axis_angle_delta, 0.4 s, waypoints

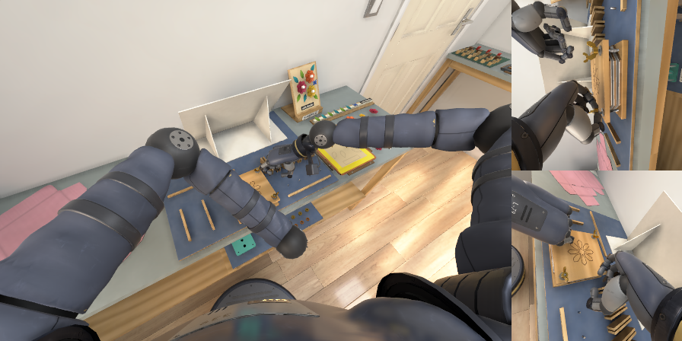R 484 -131 101, 0 0 -100, 35 94 0, 17, tips 17 25 107, 17 69 107, 6 43 74, -10 40 66, -21 39 59. L 384 2 67, 24 73 -64, -97 24 -9, 2, tips 17 -34 107, 18 -56 108, 7 -45 65, -10 -42 57, -21 -42 52. Base. Head -8 53. Camera 123 -11 631, 59 -8 -80, -13 -99 0

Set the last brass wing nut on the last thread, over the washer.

right position: 0.0 0.0 0.0; thumb: 0.0 0.0 0.0; index: 0.0 0.0 0.0; middle: 0.0 0.0 0.0; little: 0.0 -0.1 -0.1
left position: 0.1 0.4 0.1; rotation: -0.89 0.46 0.00 14.7; gripper: 0.0; thumb: 0.0 -0.3 -0.1; index: 0.1 0.4 -0.2; middle: 0.0 0.0 0.0; ring: 0.0 0.0 0.0; little: 0.0 0.0 0.0
base: 0.0 0.0 0.0
head: 0.2 0.0
